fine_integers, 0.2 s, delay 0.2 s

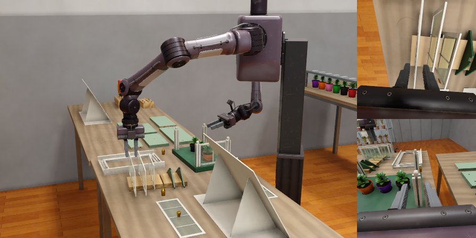R 294 -277 128, 78 56 -26, 59 -81 0, 34. L 546 284 149, 0 0 -100, -90 -43 0, 26. Base. Camera -29 1832 732, 22 -94 -26, -97 -23 -1
29382,-27652,12829,-21295,-6919,-16276,3422,54612,28409,14853,-26571,16738,-36,2620,0,0,0

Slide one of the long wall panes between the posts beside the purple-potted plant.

29382,-27647,12816,-21292,-6914,-16275,3422,54618,28292,14623,-26578,16737,-18,2620,-5,2,-3
